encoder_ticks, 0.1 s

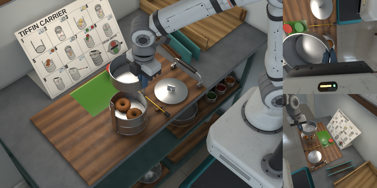R joints -43 10 112 0 58 134, 382 299 252, 0 0 -100, -100 2 0, 4. Torso joints 504. Base. Camera -125 806 1105, 44 -43 -79, -70 -71 0
1561,2161,3328,2051,2704,3570,4,504,0,0,2048

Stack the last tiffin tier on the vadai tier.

1533,2164,3324,2049,2703,3599,0,504,0,0,2048
